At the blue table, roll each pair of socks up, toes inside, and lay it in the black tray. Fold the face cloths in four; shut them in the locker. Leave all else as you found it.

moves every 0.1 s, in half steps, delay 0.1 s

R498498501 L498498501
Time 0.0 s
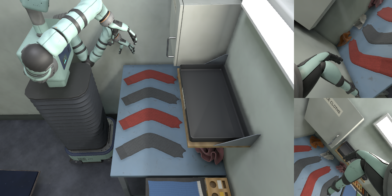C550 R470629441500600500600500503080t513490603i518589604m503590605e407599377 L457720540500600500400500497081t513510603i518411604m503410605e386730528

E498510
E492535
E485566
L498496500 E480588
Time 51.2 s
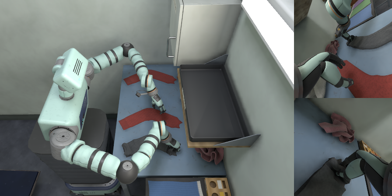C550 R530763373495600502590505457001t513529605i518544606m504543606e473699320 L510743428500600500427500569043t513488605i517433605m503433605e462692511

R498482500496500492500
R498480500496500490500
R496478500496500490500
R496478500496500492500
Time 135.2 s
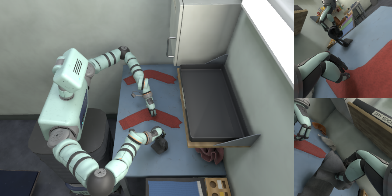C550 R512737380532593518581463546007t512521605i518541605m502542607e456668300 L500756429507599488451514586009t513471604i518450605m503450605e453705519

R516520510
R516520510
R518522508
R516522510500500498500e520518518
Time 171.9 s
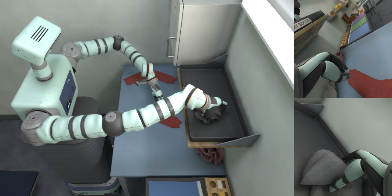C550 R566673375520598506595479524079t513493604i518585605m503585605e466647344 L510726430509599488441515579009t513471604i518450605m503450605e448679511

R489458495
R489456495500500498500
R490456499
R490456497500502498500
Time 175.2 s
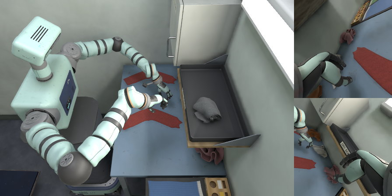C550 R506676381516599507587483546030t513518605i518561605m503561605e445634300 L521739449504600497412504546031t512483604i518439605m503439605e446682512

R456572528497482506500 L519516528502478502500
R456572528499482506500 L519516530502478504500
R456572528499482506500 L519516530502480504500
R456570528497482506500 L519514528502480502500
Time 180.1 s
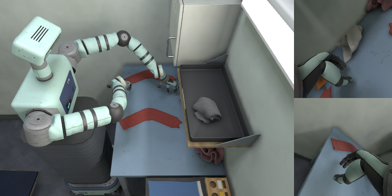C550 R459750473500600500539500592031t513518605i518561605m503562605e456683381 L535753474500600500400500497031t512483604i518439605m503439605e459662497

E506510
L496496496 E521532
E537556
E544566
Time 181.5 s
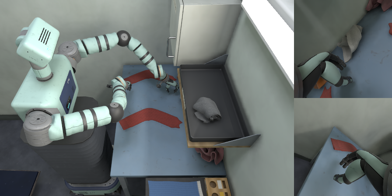C550 R459750473500600500539500592031t513518605i518561605m503562605e456683381 L535753474499600500400499497031t512483604i518439605m503439605e459662497

Le516474459
Le517476455
Le515478455
Le512486463
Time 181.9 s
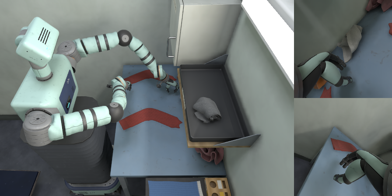C550 R459750473500600500539500592031t513518605i518561605m503562605e456682381 L535753474500600500400500497031t512483604i518439605m503439605e462657490

hold
hold
hold
B500504500
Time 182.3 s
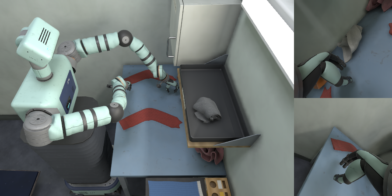C550 R459750473500600500539500592031t513518605i518561605m503562605e456683381 L535753474500600500400500497031t512483604i518439605m503439605e463655486

B500515500
B500529500
B500542500
B500551500
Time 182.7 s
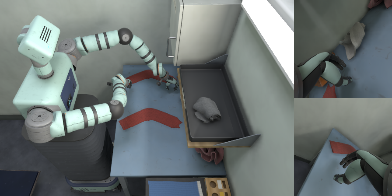C550 R459750480500600501539499592031t513518605i518561605m503562605e456683388 L535752481500600501400500497031t512483604i518439605m503439605e463655493

B500555500
B500554500
B500549500
B500538500
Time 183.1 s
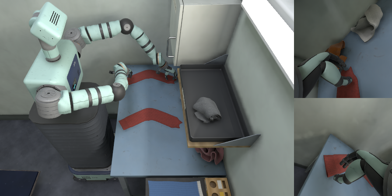C550 R459751507500600500539501592031t513518605i518561605m503562605e456683411 L535753508499600500400499497031t512483604i518439605m503439605e463655516

B500524500
B500510500
hold
hold
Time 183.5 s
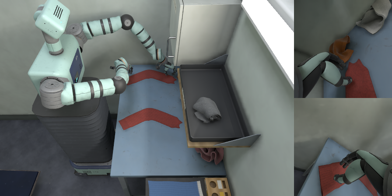C550 R459750515500600500539500592031t513518605i518561605m503562605e456683422 L535753516499600500400499497031t512483604i518439605m503439605e463655527

hold
hold
hold
hold
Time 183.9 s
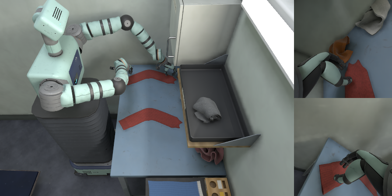C550 R459750514500600500539500592031t513518605i518561605m503562605e456683422 L535753515500600500400500497031t512483604i518439605m503439605e463655527

hold
hold
hold
R496510498 L496506498
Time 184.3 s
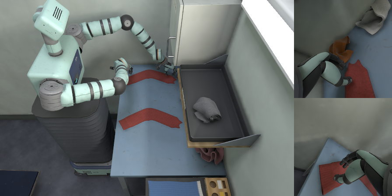C550 R459750514500600500539500592031t513518605i518561605m503562605e456683422 L535753515499600500400499497031t512483604i518439605m503439605e463655527

R496524498 L496518500
R498528498 L496522498e499532506
R496526498e488530499 L498520498e499534508
R496526496e486540495 L498520498
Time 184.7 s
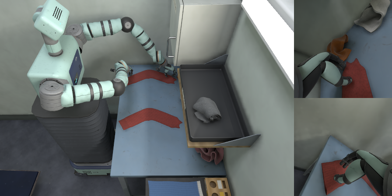C550 R459756514500600500539500592031t513518605i518561605m503562605e454686423 L535757515499600500400499497031t512483604i518439605m503439605e463659528

R496524496e488534497 L496520496500498498500
R496518496e492518501 L496512496
R496510498 L496506500e497520508
R498506498 L498504500e495518508
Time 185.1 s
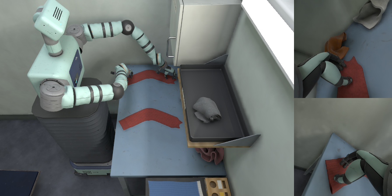C550 R458761513500600500539500592031t513518605i518561605m503562605e452692422 L536761515500600500400500496031t512483604i518439605m503439605e463664529

R498504498 L496504500e498516504
R498504498 L496502496e498514504
R498504498 L496504498e498514504
R496502498
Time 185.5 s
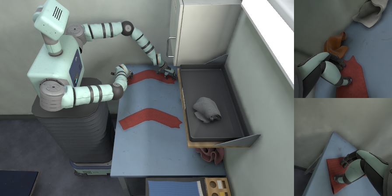C550 R458763513500600500539500592031t513518605i518561605m503562605e451693422 L536763515500600500400500496031t512483604i518439605m503439605e462667531

L496498498
hold
Rt500499500
Rt500503500i500497500m500497500 Lt500497500i500501500m500502500
R498498500t500505500i500495500m500495500 L494498497t500495500i500503500m500505500
R500498500 L492498497e495508508
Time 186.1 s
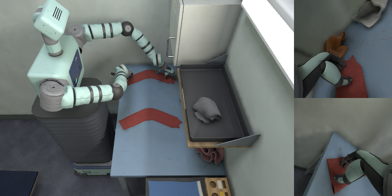C550 R458763513500600500539500592029t512518605i518560605m503560605e451694422 L536763515500600500400500496030t512482604i518439605m503440605e462668531

R500498500t500505500i500495500m500495500 L492498497t501495500i500504500m500505500e495510512
Rt500505500i500495500m500495500 L492498499t501496500m500505500e495508510
R500498500t500505500i500495500m500495500 L492498499t500496500i500503500m500505500
Rt500505500i500495500m500495500 L494498499t500497500i500503500m500505500
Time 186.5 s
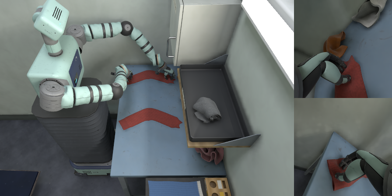C550 R458763514500600500539500592017t512524605i518554605m503554605e451693423 L534763515500600500400500496020t513477604i518443605m503446605e461668534

R500498500t500505500i500495500m500495500 L492498499t500496500i500503500m500505500
Rt500505500i500495500m500495500 L492498497t500496500i500503500m500505500
R498498500t500505500i500494500m500495500 L492498497t500496500i500503500m500505500
R498498500t500506500i500494500m500495500 L492498499t500496500i500503500m500505500
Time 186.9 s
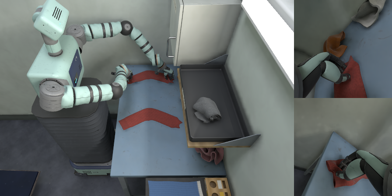C550 R459763514500600500539500592006t512529605i518548606m503549605e451693423 L533763515500600500400500496011t512473604i518447605m503452605e460668535

R500498500t500506500i500494500m500495500 Lt500496500i500503500m500505500
R500500500t500506500i500494499m500495500 L494500497t500496500i500503500m500505500
R498500500t500508499i500493498m500494500 L494500497t500496500i500503501m500505500
Rt500504499m500494500 Lt500495500i500503501m500505500
